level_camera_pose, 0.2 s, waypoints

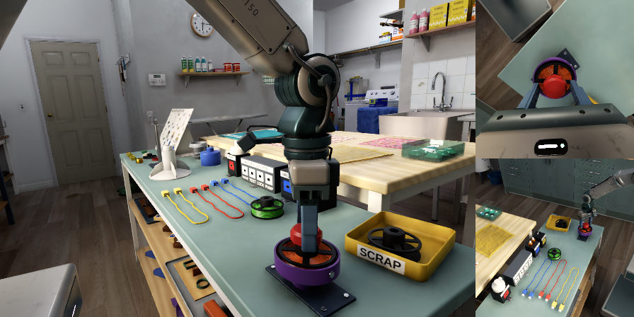R 95 206 391, 0 100 1, 12 -1 99, 61. Base. Camera 300, -1 21 98, 100 6 0
R524552348500600501512499599061 B500500500

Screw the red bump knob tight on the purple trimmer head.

R524552348500600501461500592061
